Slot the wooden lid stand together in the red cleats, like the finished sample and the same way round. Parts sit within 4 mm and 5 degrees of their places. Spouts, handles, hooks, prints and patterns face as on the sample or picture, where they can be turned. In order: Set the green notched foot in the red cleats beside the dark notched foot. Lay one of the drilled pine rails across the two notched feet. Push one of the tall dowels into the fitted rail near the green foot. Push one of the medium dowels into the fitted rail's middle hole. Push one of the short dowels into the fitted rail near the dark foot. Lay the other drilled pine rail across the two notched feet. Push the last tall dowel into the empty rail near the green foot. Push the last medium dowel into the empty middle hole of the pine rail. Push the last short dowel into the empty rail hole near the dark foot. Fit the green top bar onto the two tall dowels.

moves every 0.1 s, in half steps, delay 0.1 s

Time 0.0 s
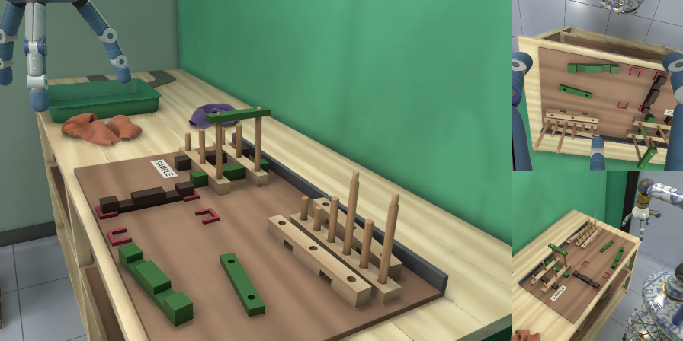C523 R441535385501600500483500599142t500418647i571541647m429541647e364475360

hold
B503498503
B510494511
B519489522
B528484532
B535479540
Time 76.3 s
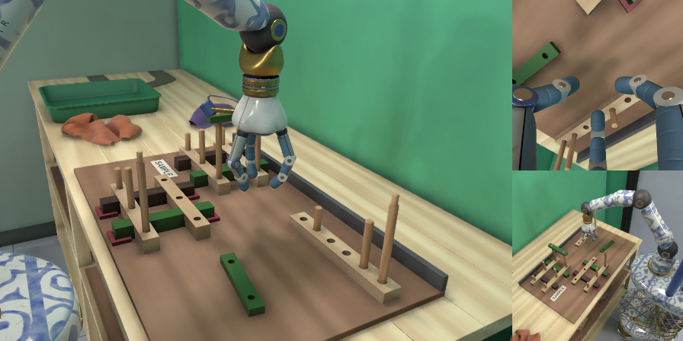C523 R504586432499600500568501573044t500469647i526515647m474515647e446492384

R580462440500482498500
R580462440500482498500
R580460440500482498500
R580462440500482500500
R579462438500482500500
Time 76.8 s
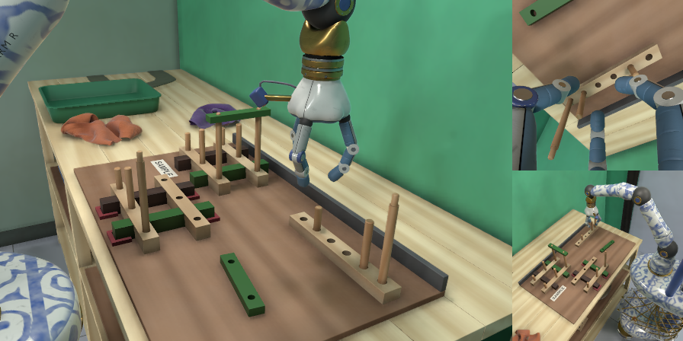C523 R526575416500600500554500584045t500469647i526515647m474515647e455495377

R580464440500482498500
R578466440502482498500
R572476445502484500500
R561488455500486500500
R539508473500490498500
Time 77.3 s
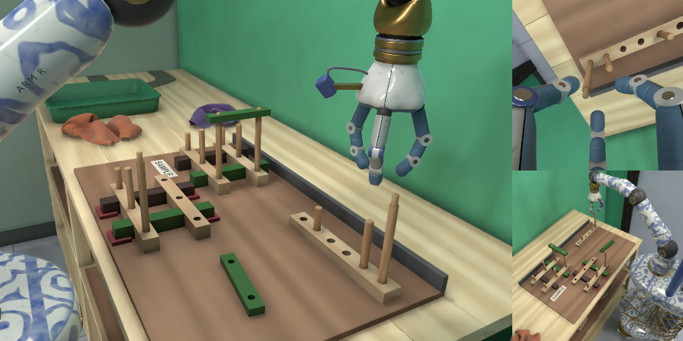C523 R546566400500600501540499592045t500469647i526515647m474515647e468506372

R521522487
R505516495
R502506498
R500500500
hold
R500502500t500503500i498498500m503499500
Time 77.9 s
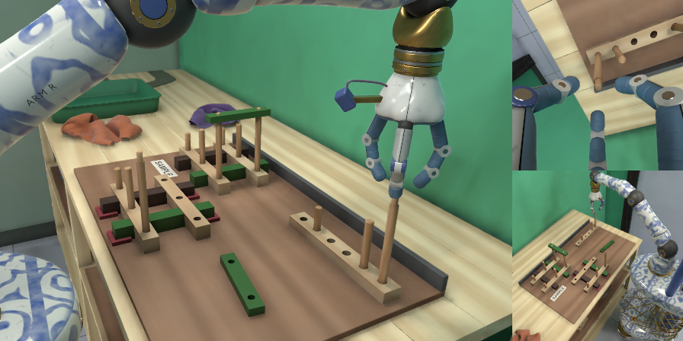C523 R550569397501600501537499593045t500469647i526515647m474515647e473511371

R498508500t500509500i496497500m505497500
R498516500t500505500
R500520500t500505500i495498500m504497500
R500522500t500504500i495498500m505497500
R500522500t500501500i499500500m501499500
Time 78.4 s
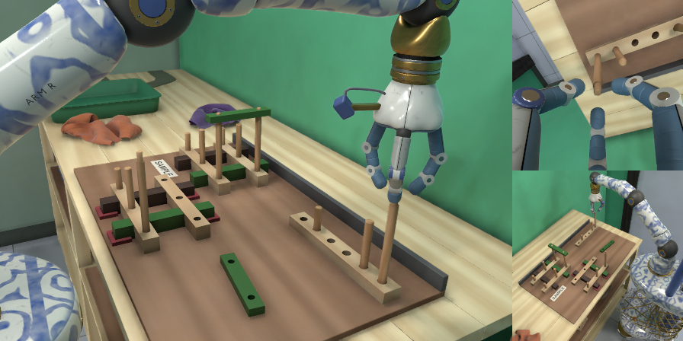C523 R550572397501600501537499593034t500476647i522512647m478513647e473511371

R500520500t500508497i491495496m510495496
R500520500t500501500i498499500m502499500
R500520500t500506498i493496497m507496497
R500522500t500509497i489493495m511494495
R500520500t500498501i502501501m498501501
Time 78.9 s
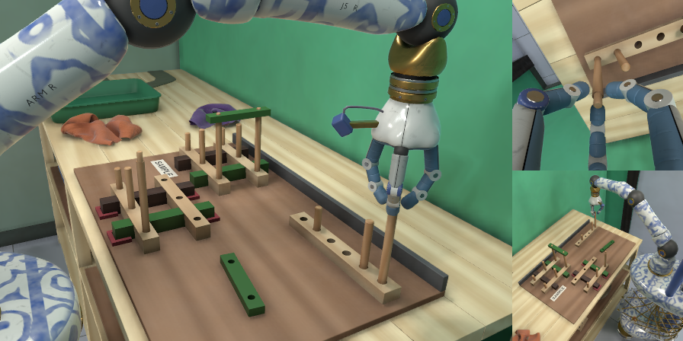C523 R550578397501600501537499593021t500481646i516509645m484509645e473511371

Rt500495502
R500504498t500493503i508504504m492505504
Rt500497501i504502502m496502502
R500500500i501501501
Rt500502500i499500500m501499500
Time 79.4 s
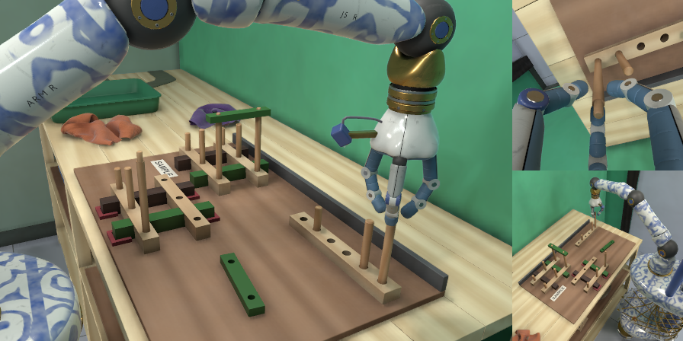C523 R550581397501600501537499593025t500479647i518510647m482510647e473511371

Rt500506500i495497500m505497500
hold
Rt500506500i495497500m505497500
Rt500506500i495497500m505497500
Rt500506500i495497500m505497500
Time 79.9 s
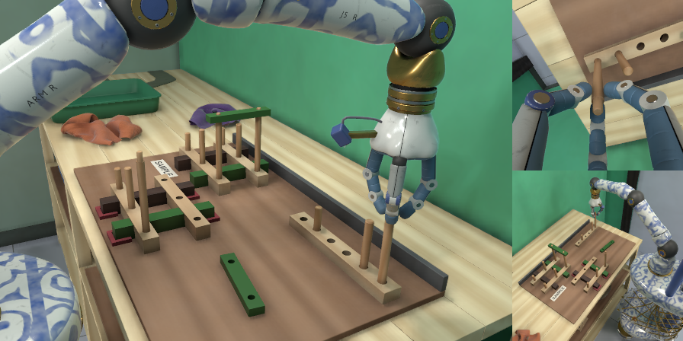C523 R550581397501600501537499593015t500485647i514508647m486508647e473511371

Rt500504498i495497497m506497497
Rt500512493i484491489m516491489
Rt500519487i476486481m524486481
R500488500t500516490i479488485m521488485
R500470500t500519488i475486482m524486482
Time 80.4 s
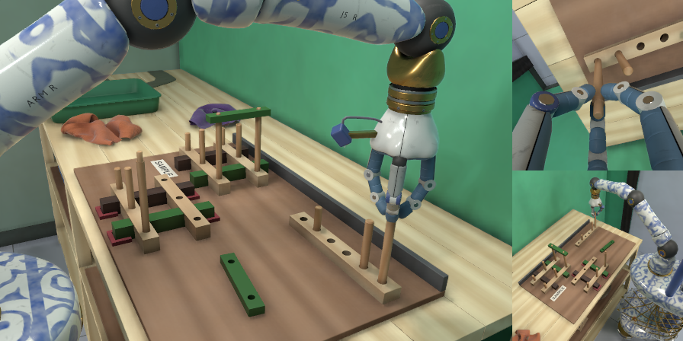C523 R550581397501600501537499593007t500489646i511506646m490506646e473511371

R494458501500498500500t500522486i472484478m527484478
R484456504t500523485i470483475m529483476
R461462509500496500500
R431472516500492500500t500523485
R408480523500488500500
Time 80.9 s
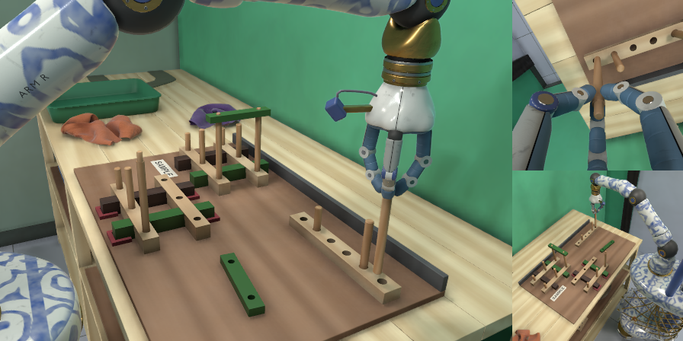C523 R546572398501600501535499594006t500489645i511506646m490505646e469506370

R400488526500488502500t500524484i469483474m530483475
R402492526500490502500
R403494528500490502500
R404494536500488502500
R406496541498488502500
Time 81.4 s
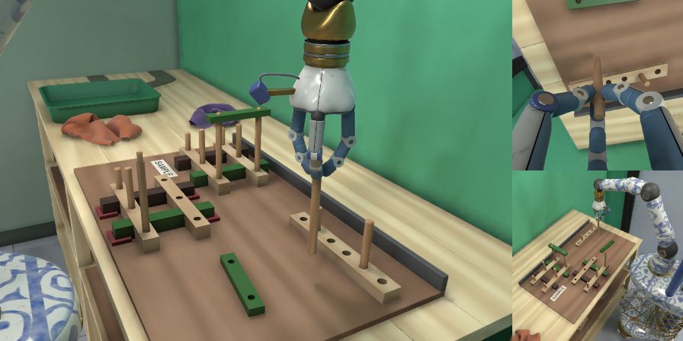C523 R520569405501600501525498597006t500490645i511506646m490505646e449488368

R411496549498488502500
R414496554500488502500
R420496558500488502500
R421496566500488502500
R426496569500490502500
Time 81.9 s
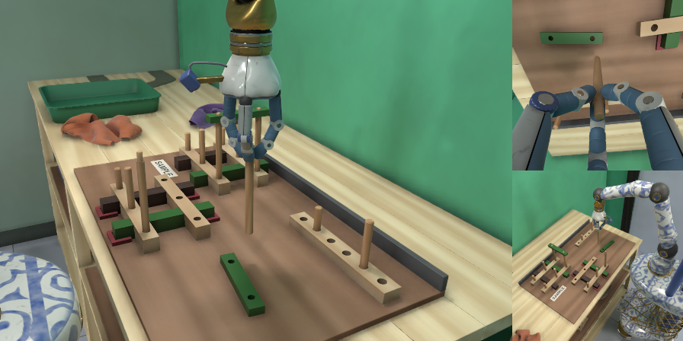C523 R496568418501600501514499599006t500490645i511506646m490505646e435482369

R430498569500490502500
R435504562500490500500
R442510555500490500500
R459518541
R477524525502496502500
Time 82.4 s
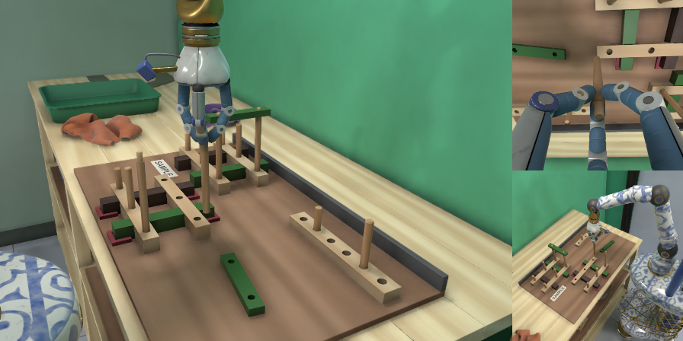C523 R477568436501600500504500600006t500490645i511506646m490505646e431481373

R491520511
R496508502
hold
hold
R502500500
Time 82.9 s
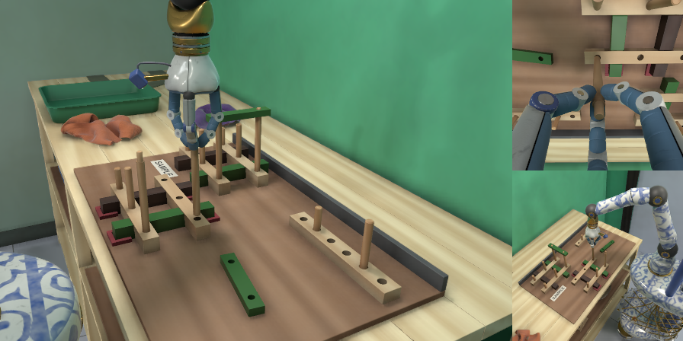C523 R474572439500600501503499600006t500490645i511506646m490505646e431482375

R502506500
R502512500502500502500
R500514498
R500512498
R500514500
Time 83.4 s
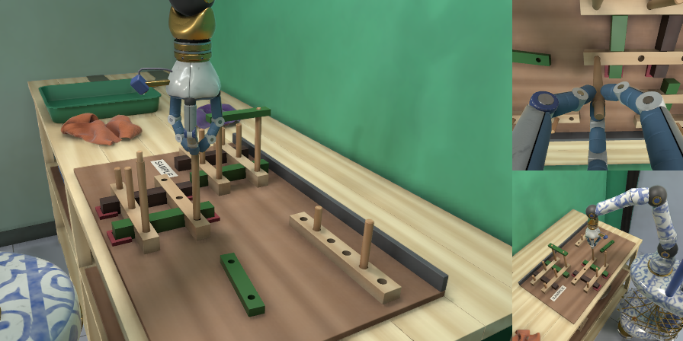C523 R474575439499600502503498600006t500490645i511506646m490505646e432482375

R500514500
R500510500i469481473m531484474
R500508500
hold
Ri468481472m531483473
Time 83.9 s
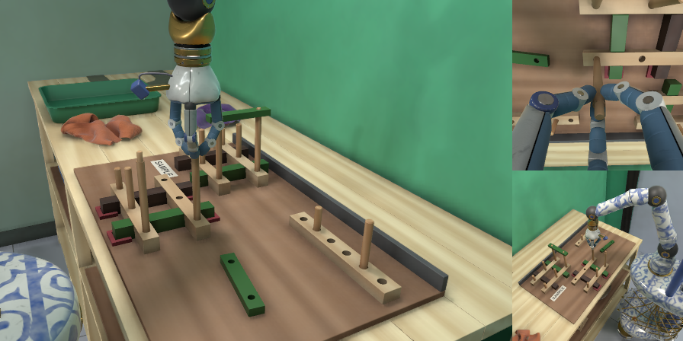C523 R474576439500600502503498600006t500490645i511506646m491506645e432483376

Rt500519489i474485481m525486482
Rt500507497i490494495m509495495
Rt500499500i500500501m499500500
Rt500499500i501501500m499501500
Rt500498500i501501500m499501500
Rt500498500i501501499m499501500
Rt500497499i502501499m498501499
Ri502501499m498501499
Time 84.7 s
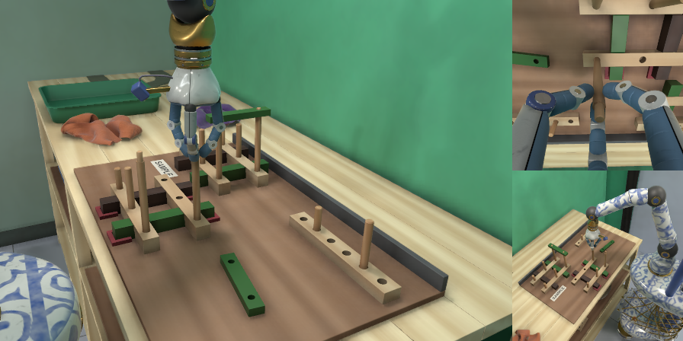C523 R474577439499600502503498600013t500486646i513508646m488507646e433483376

R500498500t500499500
Rt500499501i501501501m498501501
R500494500t500498501m498501501
R500474500
R500452500498500498500t500498501i501500500
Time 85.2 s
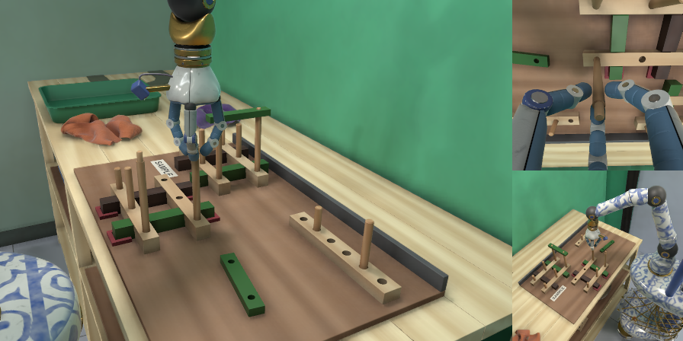C523 R474576439499600502503498600018t500484646i515509647m486509646e433483376

R498446500
R498452502
R500472500m499500501
hold
hold
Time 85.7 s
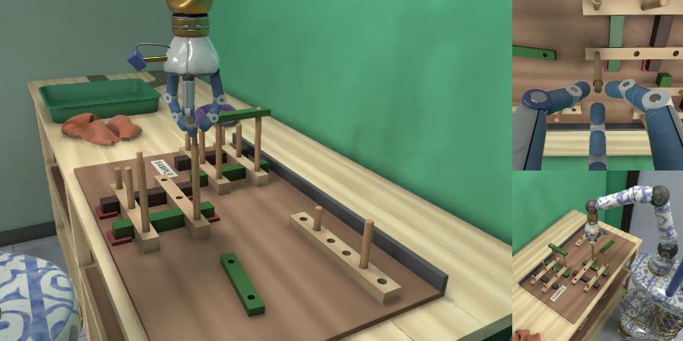C523 R474565439500600501503499600020t500482647i516509646m484509647e430481374

hold
Rt500506500i496498500m505497500
hold
Rt500506499i496498500m505497499
Rt500506499i496498500m506497499
Rt500505500i496498500
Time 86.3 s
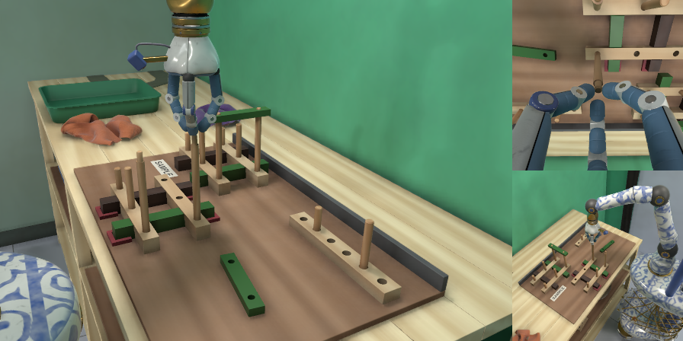C523 R474565439500600501503499600010t500488646i512507646m489506647e430481374

Rt500504500i496498500m504498500
Rt500504500i496498500m504498500
Rt500504500i496497500m504498500
R500502500i495497500m504497500
R500508500t500502499i498499499m502498499
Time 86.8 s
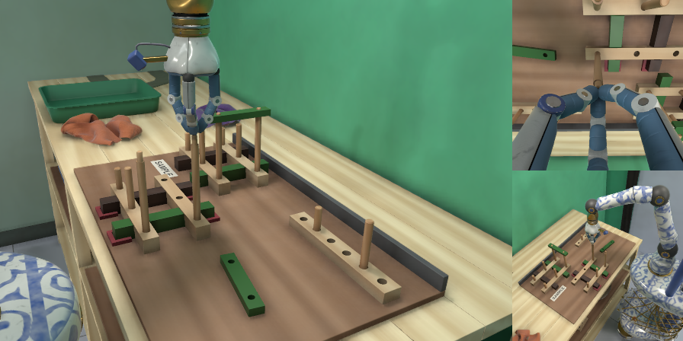C523 R474565439500600501503499600000t500493647i508505647m493505648e430481374

R500516502t500506497i494496496m507496496
R500522502i494496496m507495496
R500524500t500508496i491495495m509494495
R500530498498500500500
R500532500
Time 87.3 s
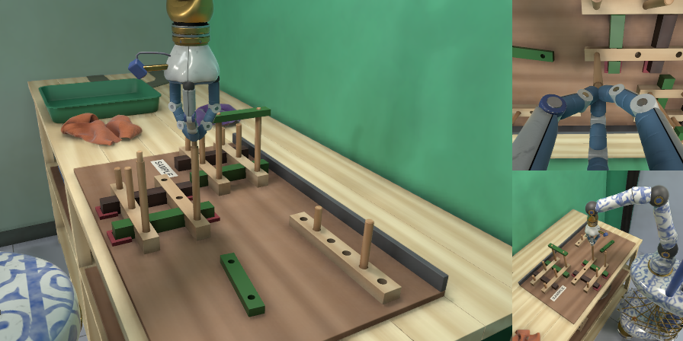C523 R474569439500600501503499600000t500494647i507504647m495504647e430482375

R500532500
R500526498
hold
R502520500
R500506500
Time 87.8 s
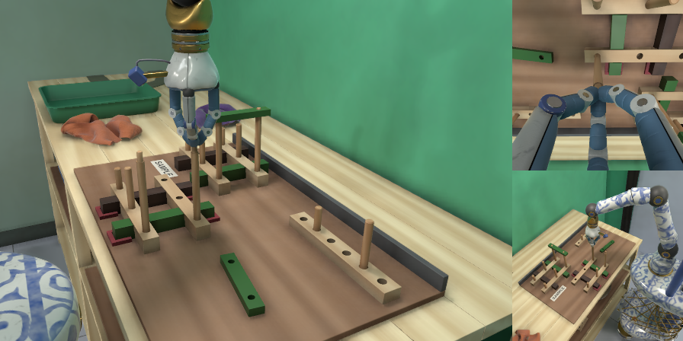C523 R474571439501600501503499600000t500494646i506504646m495504647e431482375

R500502500
R500502500
hold
hold
R500496500t500504498i496497498m504496497
R502488500t500500499i500499500m500499500
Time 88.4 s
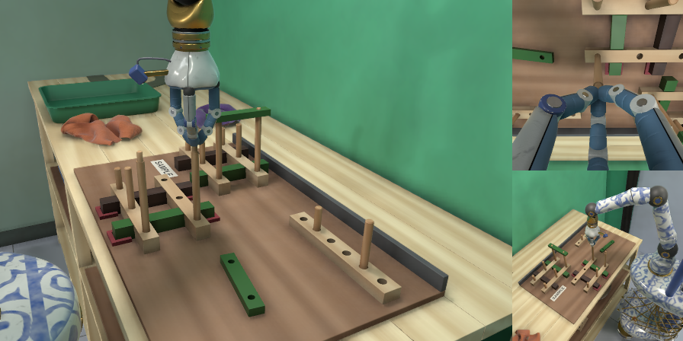C523 R474570439500600501503499600000t500494647i507504647m494504647e431482375

R511478495t500495500i505502500m496502499
R527474487t500490499i509505499m491504499
R551486474t500488500i510506500m489506499
R576500465
R590510459i504503500
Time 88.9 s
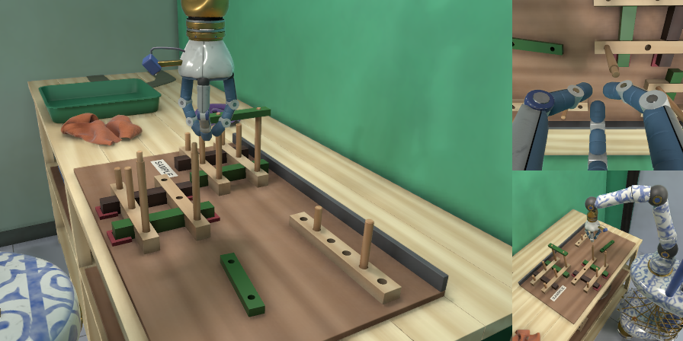C523 R482566435500600501503499600018t500483647i515509647m486508646e432482374

R592516457t500498500
R594518457
R594520457
R593520455
R593520455
